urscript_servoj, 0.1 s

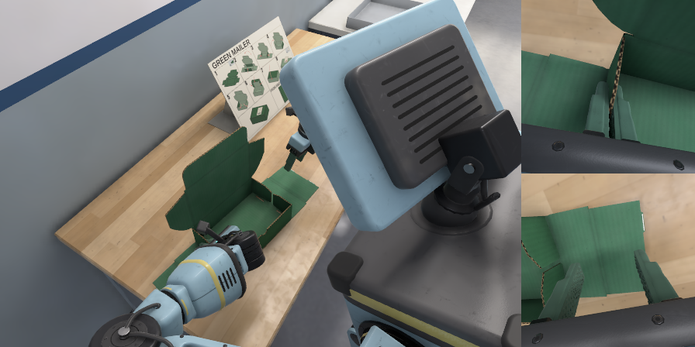R joints 118 53 -98 113 84 -70 61, 502 -217 97, 19 17 -97, 2 -99 -17, 56. L joints 113 34 -115 119 26 -74 106, 535 133 35, 72 0 -70, 1 -100 0, 2. Torso joints 415. Base. Camera 134 380 834, 42 -51 -75, -77 -64 0
servoj([2.0645, 0.9283, -1.7141, 1.9748, 1.4657, -1.2169, 1.0607]) # right
rq_move(125) # right
servoj([1.9782, 0.5878, -2.0123, 2.0796, 0.4568, -1.2981, 1.8499]) # left
rq_move(250) # left
set_torso([0.415])
set_base([0.000, 0.000, 0.0000])

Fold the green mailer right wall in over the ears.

servoj([2.0174, 1.0657, -1.6967, 1.9638, 1.4704, -1.1343, 0.8976]) # right
servoj([1.9584, 0.6108, -2.0151, 2.0744, 0.4265, -1.2572, 1.8676]) # left
rq_move(255) # left
set_torso([0.416])
